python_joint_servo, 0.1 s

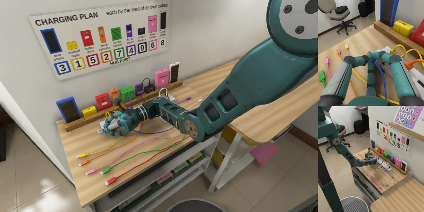R joints 2 16 55 88 -91 28, 512 204 44, 45 74 -49, 51 -67 -54, 5, tips 0 -3 148, 11 7 151, -14 8 151. Torso joints 741. Base. Camera 10 283 592, 61 -42 -67, -55 -83 1
arm.servo_j([0.041, 0.280, 0.959, 1.537, -1.583, 0.488])
arm.gripper.move(0.005)
arm.move_thumb(0.000, -0.003, 0.148)
arm.move_index(0.011, 0.007, 0.151)
arm.move_middle(-0.014, 0.008, 0.151)
torso.move(0.741)
base.move(0.000, 0.000, 0.000)

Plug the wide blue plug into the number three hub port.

arm.servo_j([0.041, 0.275, 0.969, 1.539, -1.584, 0.493])
arm.gripper.move(0.020)
arm.move_thumb(0.000, 0.011, 0.139)
arm.move_index(-0.023, -0.008, 0.124)
arm.move_middle(0.020, -0.007, 0.125)
